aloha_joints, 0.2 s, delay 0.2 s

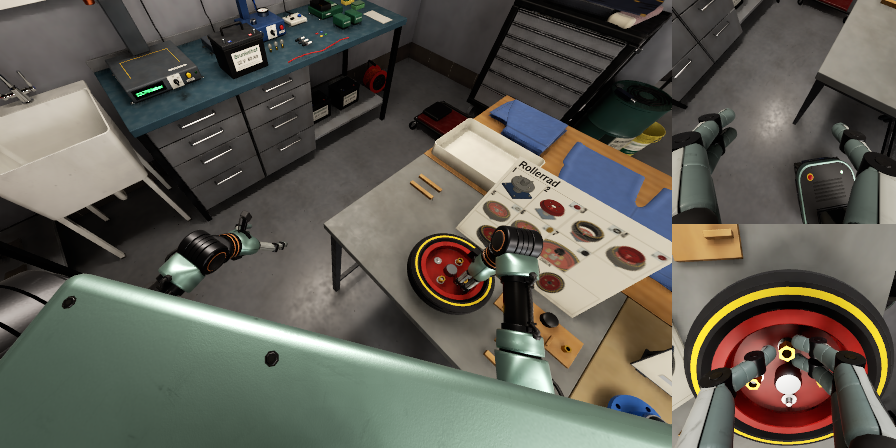R joints 3 12 98 12 -102 -142, 435 -301 90, 0 0 -100, -80 60 0, 16, tips 0 -17 145, 12 16 147, -12 16 146. L joints -31 35 127 21 -53 103, 402 300 151, 60 -11 -79, -18 -98 0, 107, tips 0 63 145, 12 -61 147, -12 -62 147. Torso joints 931. Base. Camera 118 16 797, 50 12 -86, 23 -97 0
[-0.549, 0.607, 2.219, 0.375, -0.926, 1.790, 0.85, 0.000, 0.063, 0.145, 0.012, -0.061, 0.147, -0.012, -0.062, 0.147, 0.060, 0.212, 1.718, 0.215, -1.772, -2.473, 0.13, 0.000, -0.017, 0.145, 0.012, 0.016, 0.147, -0.012, 0.016, 0.146, 0.931, 0.000, 0.000, 0.000]

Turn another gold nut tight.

[-0.549, 0.607, 2.219, 0.375, -0.926, 1.790, 0.85, 0.000, 0.063, 0.145, 0.012, -0.061, 0.147, -0.012, -0.062, 0.146, 0.062, 0.211, 1.716, 0.214, -1.775, -2.479, 0.07, 0.000, -0.013, 0.145, 0.012, 0.011, 0.147, -0.012, 0.012, 0.146, 0.931, 0.000, 0.000, 0.000]
